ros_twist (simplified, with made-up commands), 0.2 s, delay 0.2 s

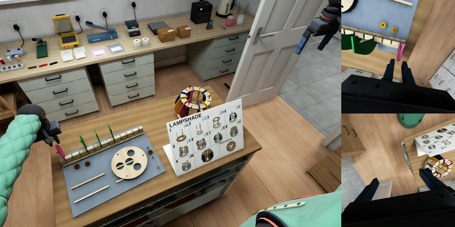R 630 -390 537, 0 0 -100, 0 100 0, 110. L 729 744 177, 6 1 -100, -19 98 0, 20. Base. Camera 107 410 970, 61 -22 -76, -31 -95 3

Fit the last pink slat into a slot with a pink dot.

right_twist: {linear: {x: 0.002, y: 0.002, z: 0.000}, angular: {x: 0.00, y: 0.00, z: 0.00}}
right_gripper: {position: 0.110}
left_twist: {linear: {x: 0.005, y: 0.000, z: -0.082}, angular: {x: 0.00, y: 0.00, z: 0.00}}
left_gripper: {position: 0.015}
cmd_vel: {linear: {x: 0.000, y: 0.000}, angular: {z: 0.00}}
